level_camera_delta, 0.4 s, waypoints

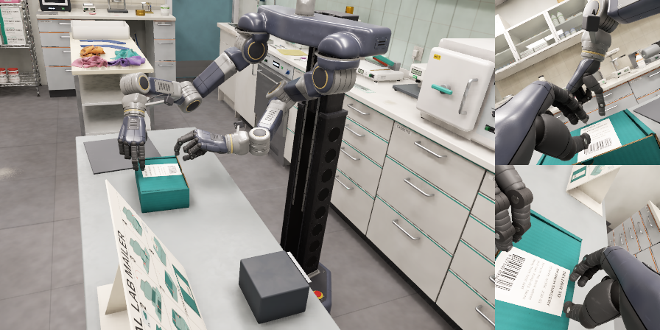R -285 568 1078, 0 100 -1, 13 -1 -99, 30, tips 15 25 125, 24 69 126, 6 70 126, -9 41 65, -22 39 59. L -161 541 1105, -76 65 0, 62 73 28, 20, tips 15 -29 125, 24 -64 125, 6 -64 125, -10 -41 66, -21 -39 60. Base. Camera 1519, 3 46 89, 100 -7 0

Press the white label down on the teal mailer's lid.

R509471579468495493514t500493500i500507500m500506500r500499501l500500500 L502499502500500500501t500500500i500500500m500500500r500500500l500500500
